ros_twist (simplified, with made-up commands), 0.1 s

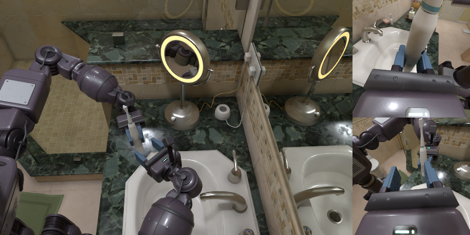R 613 164 321, -66 74 -14, 75 67 1, 56. L 566 283 214, 27 -96 -12, -96 -26 -10, 29. Camera 672 -345 1087, 4 64 -77, 100 -5 1

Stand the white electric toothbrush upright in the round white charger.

right_twist: {linear: {x: 0.005, y: -0.002, z: 0.002}, angular: {x: 0.00, y: 0.00, z: 0.00}}
right_gripper: {position: 0.056}
left_twist: {linear: {x: 0.035, y: 0.070, z: -0.075}, angular: {x: -0.18, y: -0.12, z: 0.84}}
left_gripper: {position: 0.000}
